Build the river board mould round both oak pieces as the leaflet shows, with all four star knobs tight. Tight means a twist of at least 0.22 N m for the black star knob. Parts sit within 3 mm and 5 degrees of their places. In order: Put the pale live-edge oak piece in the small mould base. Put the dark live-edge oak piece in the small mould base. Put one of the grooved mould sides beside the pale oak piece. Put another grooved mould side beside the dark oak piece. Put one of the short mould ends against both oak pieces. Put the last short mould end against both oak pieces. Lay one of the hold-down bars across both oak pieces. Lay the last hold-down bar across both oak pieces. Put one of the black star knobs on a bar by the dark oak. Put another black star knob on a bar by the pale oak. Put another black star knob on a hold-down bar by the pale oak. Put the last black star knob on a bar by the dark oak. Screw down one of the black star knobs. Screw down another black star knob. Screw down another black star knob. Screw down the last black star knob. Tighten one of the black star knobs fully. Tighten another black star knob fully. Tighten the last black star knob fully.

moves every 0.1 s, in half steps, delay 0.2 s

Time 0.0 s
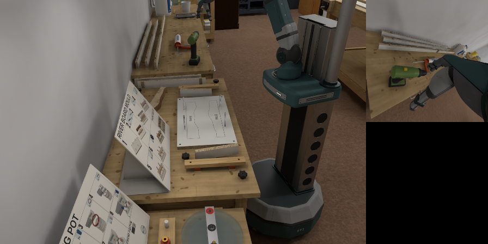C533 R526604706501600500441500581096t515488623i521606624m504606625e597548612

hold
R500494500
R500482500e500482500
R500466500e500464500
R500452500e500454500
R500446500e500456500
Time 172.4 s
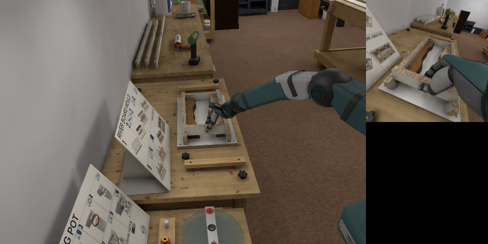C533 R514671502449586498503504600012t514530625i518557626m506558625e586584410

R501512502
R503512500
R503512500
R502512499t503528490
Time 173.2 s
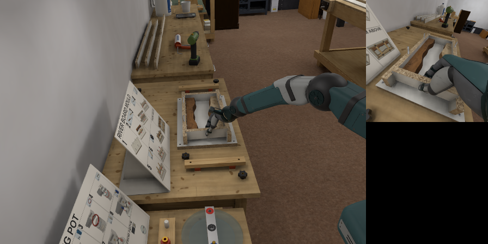C533 R514675502449586498503504600012t514530625i518556626m506558625e585587411

R503512500
R500508500
R500506500t502527490i502482492
hold
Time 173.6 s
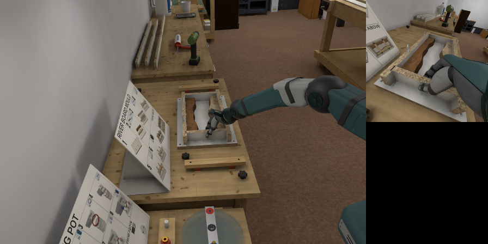C533 R514678502449586498503504600012t514530625i518556626m506558625e585588411

Ri501483493
Ri498486494
R500500500500500500500i497488495
hold
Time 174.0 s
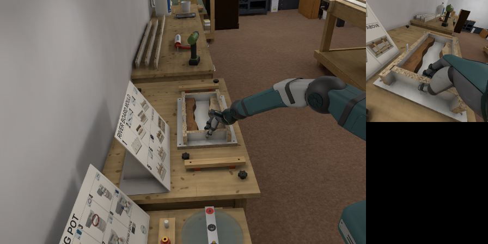C533 R514678502449586498503504600012t515529625i525556626m506557625e585589411

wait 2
R500500500500500500500
hold
Rt501528489i496486494
hold
Rt501526490i497487495
Rt500513497i499493498m500497499
R497502500t500499500i501500500m500501500
R497504500t500498500i500502500m500502500
Rt500496500i500504500m500504500
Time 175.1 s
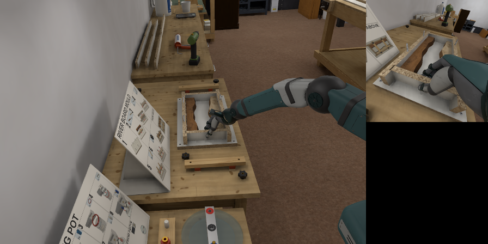C533 R514678502449586498503504600014t515529625i525557626m506558625e585588411

Rt500492500i500513500m500511500
Rt500493499i499513499m500509500
Rt500498499i499508499
Rt500502500
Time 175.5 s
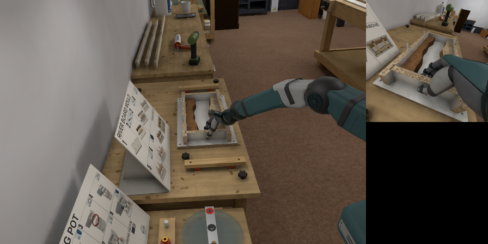C533 R514679502449586498503504600030t515522625i525567626m506567625e585589411

Rt500503500
hold
R502488499
R500470497t500499500i500501500m500501500
R501456492t500493500i500507500m500508500
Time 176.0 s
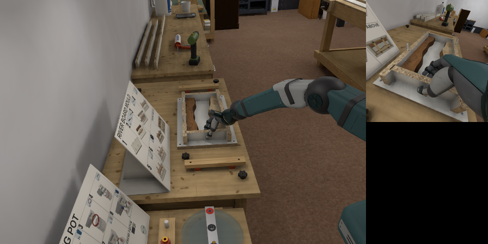C533 R514678502449586498503504600030t515524625i524569625m506569625e585588411

R503454483501500502500
R503458473
R504466462501500504500
R506478441502500506500
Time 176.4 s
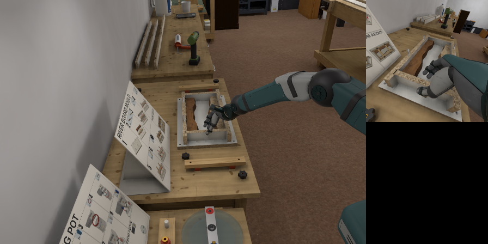C533 R514670500448586498503504600042t515518625i524575625m506576625e586578408

R510488416502500509500
R514496398503500510500
R518500390503498510500
R518502393501498512500
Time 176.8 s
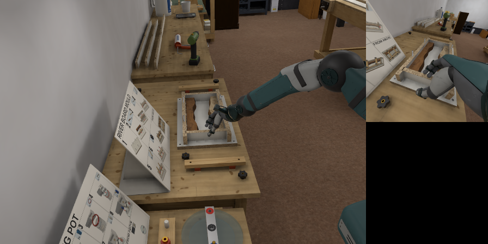C533 R516665486444583500503502600045t515517625i524576625m506577625e587564401

R518504403500498510500
R512510422499498508500
R508516447500498507500
R503516470
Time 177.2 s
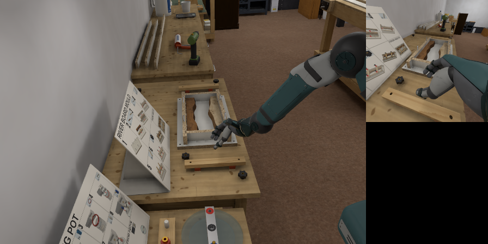C533 R520665464437578501502500600045t515517625i524576625m506577625e588555394

R499508486
hold
hold
hold
